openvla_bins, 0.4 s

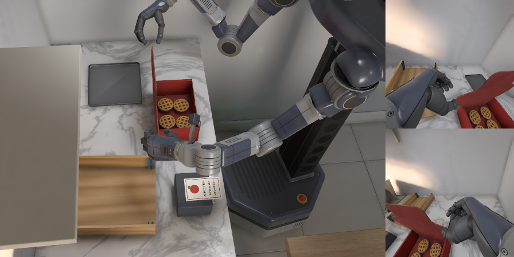R -142 -300 1466, 4 99 14, -99 6 -11, 30, tips 15 24 125, 21 69 125, 4 69 126, -12 70 122, -27 72 109. L -101 13 1293, -13 -30 95, 99 -7 12, 29, tips 15 -25 124, 21 -69 125, 4 -69 125, -12 -70 122, -27 -72 109. Base. Camera 1321, 6 -54 -84

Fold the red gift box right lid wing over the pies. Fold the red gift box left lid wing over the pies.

127 133 135 127 127 127 80 128 128 128 128 128 128 128 128 128 128 128 128 128 128 128 127 125 136 128 128 128 77 128 128 128 128 128 128 128 128 128 128 128 128 128 128 128 128 128 128
